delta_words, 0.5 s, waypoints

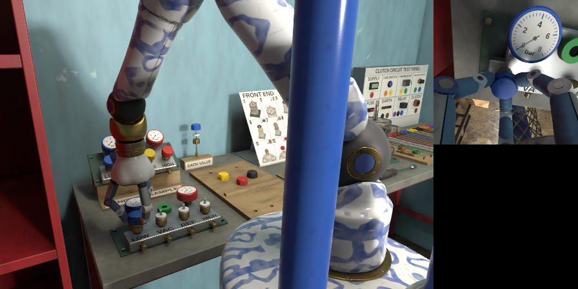R -182 351 623, 0 100 1, 98 0 19, 28, tips 0 -24 144, 18 11 143, -18 11 143. Base. Camera 407, 0 29 96, 100 1 0

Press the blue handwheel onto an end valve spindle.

R right 1 up 5 away 1 tipright 1 close 15t500520490i476486485m524486485 B500500500
